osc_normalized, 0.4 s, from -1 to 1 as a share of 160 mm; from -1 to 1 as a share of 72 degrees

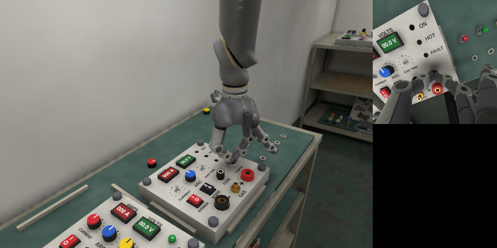R 470 15 94, -1 -2 -100, -45 -90 2, 0, tips 0 -12 175, 30 114 166, 0 6 176, -30 110 169. Base. Camera 179 510 501, 60 -65 -48, -75 -66 -5

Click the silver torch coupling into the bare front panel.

[-0.001, -0.001, -0.029, 0.000, 0.000, 0.000, 1.00, 0.000, 0.000, 0.000, 0.000, 0.007, -0.007, 0.000, 0.000, 0.000, 0.000, 0.015, -0.008, 0.000, 0.000, 0.000]
